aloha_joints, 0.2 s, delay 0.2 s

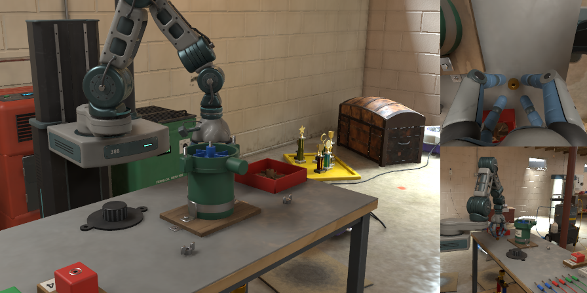R joints 16 -63 14 135 0 30 -89, 409 154 45, 0 0 -100, -72 70 0, 48, tips 0 -33 157, 33 0 157, 0 33 157, -33 0 157. Torso joints 578. Base. Camera 1438 -670 486, -74 62 -27, 64 77 0
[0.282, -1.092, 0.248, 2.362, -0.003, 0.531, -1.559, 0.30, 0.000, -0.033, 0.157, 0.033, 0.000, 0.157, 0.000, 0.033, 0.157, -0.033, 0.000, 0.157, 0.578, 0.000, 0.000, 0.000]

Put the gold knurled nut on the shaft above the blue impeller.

[0.279, -1.084, 0.332, 2.367, -0.003, 0.443, -1.563, 0.13, 0.000, -0.020, 0.157, 0.018, 0.000, 0.156, 0.000, 0.019, 0.157, -0.019, 0.000, 0.156, 0.578, 0.000, 0.000, 0.000]
